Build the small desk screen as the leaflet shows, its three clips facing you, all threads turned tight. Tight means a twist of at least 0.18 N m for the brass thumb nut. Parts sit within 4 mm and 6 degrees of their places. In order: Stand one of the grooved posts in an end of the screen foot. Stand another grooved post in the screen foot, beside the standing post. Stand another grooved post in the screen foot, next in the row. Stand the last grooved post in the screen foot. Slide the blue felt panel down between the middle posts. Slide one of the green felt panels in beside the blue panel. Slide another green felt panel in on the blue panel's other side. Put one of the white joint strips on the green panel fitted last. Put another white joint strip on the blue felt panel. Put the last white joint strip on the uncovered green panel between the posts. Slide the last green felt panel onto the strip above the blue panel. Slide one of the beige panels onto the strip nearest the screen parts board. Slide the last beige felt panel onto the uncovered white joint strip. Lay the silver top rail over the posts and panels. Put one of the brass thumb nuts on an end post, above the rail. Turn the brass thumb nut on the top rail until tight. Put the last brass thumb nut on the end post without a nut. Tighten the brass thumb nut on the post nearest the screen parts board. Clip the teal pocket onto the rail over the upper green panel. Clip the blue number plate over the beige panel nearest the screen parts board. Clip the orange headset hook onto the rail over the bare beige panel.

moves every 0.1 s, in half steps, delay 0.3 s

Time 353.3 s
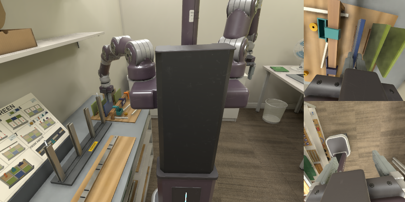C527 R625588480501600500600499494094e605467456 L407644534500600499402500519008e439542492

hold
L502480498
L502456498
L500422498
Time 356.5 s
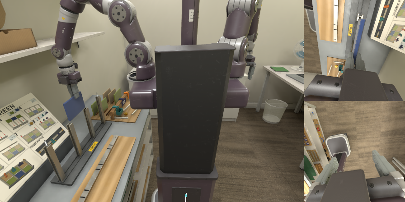C527 R624587479501600501600499494094e605468456 L397586439500600500401500517008e438473434

hold
L500498500
L500498502
hold
L500500500
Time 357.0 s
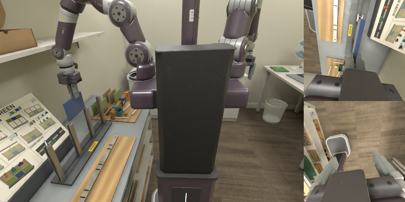C527 R625587479501600501600499494094e605468456 L397586439500600500401500517008e438474434

hold
hold
L502508498500498500500
L502522498
L502544498
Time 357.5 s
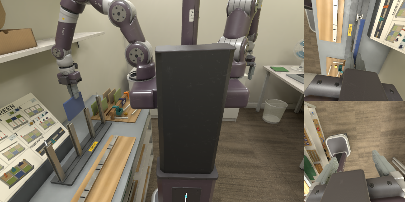C527 R625587479501600501600499494094e605468456 L397587439500600500401500517008e437474435

L502564500
L502584500
L500600500
L502608500
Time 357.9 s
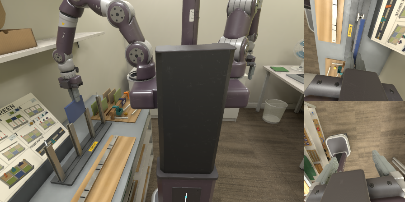C527 R625588479501600501600499494094e605468456 L397595439500600500401501516008e432479435

L502606500
L502606498
L502604498
L502598500
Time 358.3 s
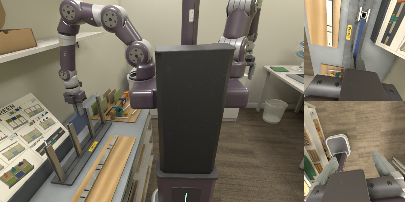C527 R624587479501600501600499494094e605468456 L396618439501600500401501516008e421496437

L502580500
L502556500
L502532500
L502512500
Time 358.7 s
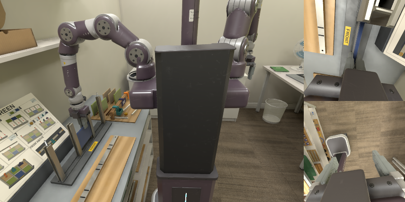C527 R624587479501600501600499494094e605468456 L396638439501600500401501516008e414514438

L502506498
hold
hold
L502506500500500498512
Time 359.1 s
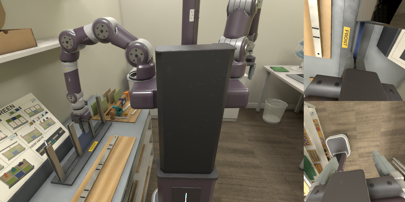C527 R625588479501600501600499494094e605468456 L396642439500600500401500516008e414518438

hold
hold
hold
L502492498
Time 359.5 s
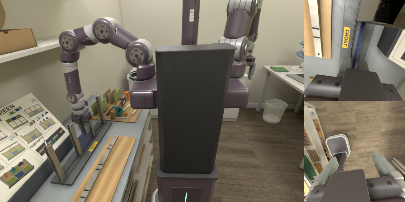C527 R625588479501600501600499494094e605468456 L397643439501600500401501516020e413519438

L502478498
L500456500
L500422502
L502394504
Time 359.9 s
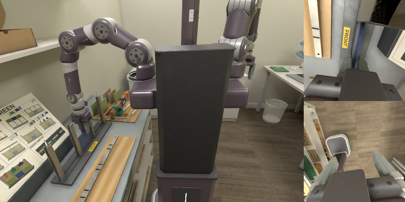C527 R625587479501600501600499494094e605468456 L396642439501600500401501516020e414518438

L506376508
L509372516
L514372529
L519382547500502498500
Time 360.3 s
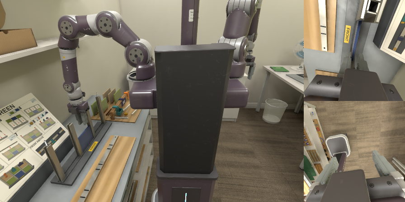C527 R624587479501600501600499494094e605468456 L397621440500600500401500516020e420499437

L526416569500504498500
L531452590500504498500
L531484612500504498500
L523508625502504498500
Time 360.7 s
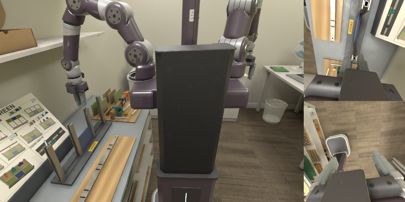C527 R625587479501600501600499494094e605468456 L400598449500600499402500518020e433480442

L508518634502504500500
L494518633502504500500
L478520632502506500500
L469528624
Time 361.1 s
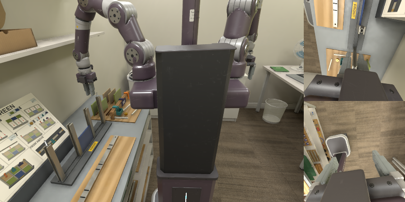C527 R625588480501600501600499494094e605468456 L405598474500600499402500520020e437482457

L466552610502504500500
L471576588
L481598559504502500500
L490606535
